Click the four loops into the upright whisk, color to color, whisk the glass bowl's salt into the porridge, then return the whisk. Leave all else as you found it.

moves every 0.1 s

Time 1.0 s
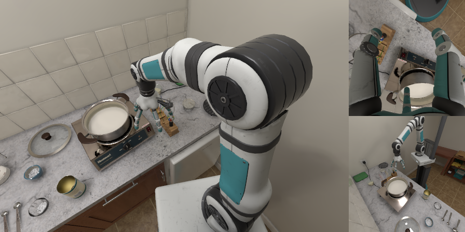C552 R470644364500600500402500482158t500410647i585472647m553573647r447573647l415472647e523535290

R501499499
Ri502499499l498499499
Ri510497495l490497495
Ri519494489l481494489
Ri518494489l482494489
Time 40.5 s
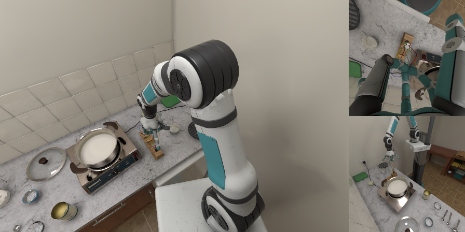C552 R467681365498600501400498497000t500492633i606466635m506503634r494502634l392465634e509545308

R502516498t500503498i496501503r504500499l501500501
R502519498l504501503
R503520498m496500500
Rt500502500m496500501r504501502l501501501
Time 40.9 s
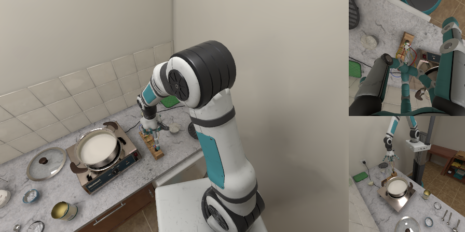C552 R466682366498600501400498497000t500492631i602467638m506502631r494502631l396466637e508546310

R504519498l501501501
Rm496500502
Rt500502501m496501502r503502503l501500500
R503515497t500501501
R503505497l501500500
R503497501497502499500t500500501m498501502r502502503
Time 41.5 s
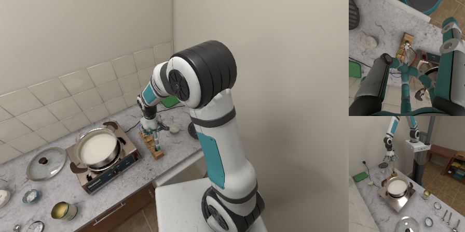C552 R467682365498600501400498497000t500492630i602467638m506502631r494502631l397467637e509545309

R502496508494506501500t500497501i503499497m500504501r499506502l497499498
R501498514491510502500t500493501i508497494m503509500r496510500l492497494
R501503518490513502500t500491501i510497492m504510499r495512499l491497493
R501508519489514502500l493498494
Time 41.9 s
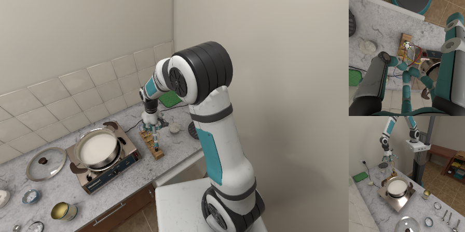C552 R467681369497600491400498508008t500487632i608465634m508508633r492509633l393465634e509549314

R500510519489514502500t500497500i503499497r498504500l496499496
R500510519489514502500i502499498r500501500
R500510518489514502500t500501500m499500500r501499500
R501511517489515502500
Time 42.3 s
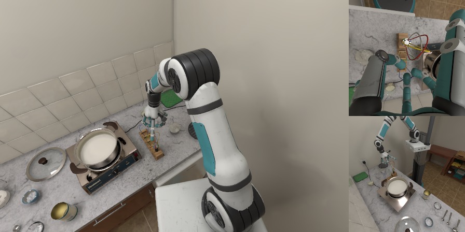C552 R467686378490596474405499532019t500482633i612463630m511514633r489515632l388464629e508559326

R501512515490515503500t500501500i501500499
R501514512490514503500t500501500r501499500
R501516509489514502500m500499500
R501517506489514502500t500501500i502500498
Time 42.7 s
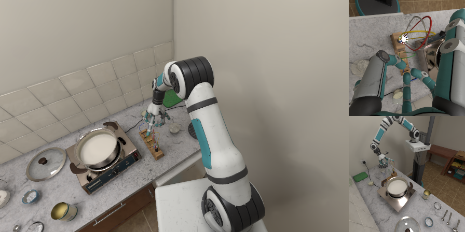C552 R466693383480590462415503552017t500484633i611464631m510513633r490514632l387464629e509570336

R501519504489514502500r501499500
R502520502490514502500m499499500
R502521500490514503500
R501521497490513503500
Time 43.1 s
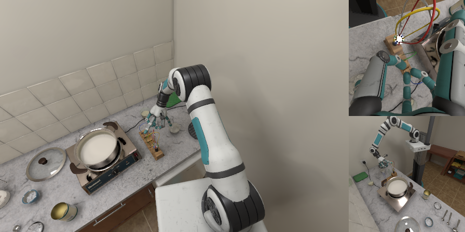C552 R466701384468582453427511568015t500484633i611464631m509512633r491513632l387464629e511580343

R499521494493510502500
R497517493496505501500
R499509495499502500500i503499497
hold
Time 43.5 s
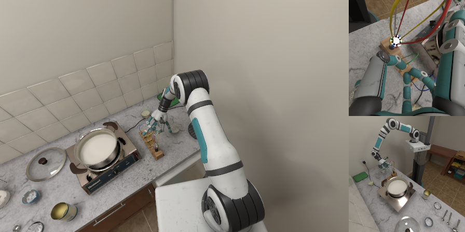C552 R464708382462578450434515573015t500484633i611464631m509512633r491513632l387464629e511586346

hold
Ri502499498
hold
Ri501499499
